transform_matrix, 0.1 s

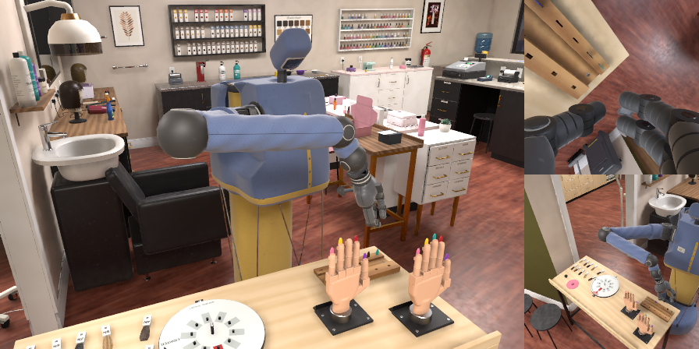R 573 27 175, -3 48 -88, -60 70 40, 13, tips 0 -18 177, 15 17 178, -15 17 178. Base. Camera 1357 -831 767, -81 45 -36, 50 87 -2
matrix: -0.803 -0.596 -0.028 0.573 -0.533 0.695 0.483 0.027 -0.268 0.402 -0.875 0.175; gripper: 0.013; thumb: 0.000 -0.018 0.177; index: 0.015 0.017 0.178; middle: -0.015 0.017 0.178
base: 0.000 0.000 0.000

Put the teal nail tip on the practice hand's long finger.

matrix: -0.814 -0.580 -0.031 0.562 -0.520 0.705 0.483 0.051 -0.259 0.410 -0.875 0.132
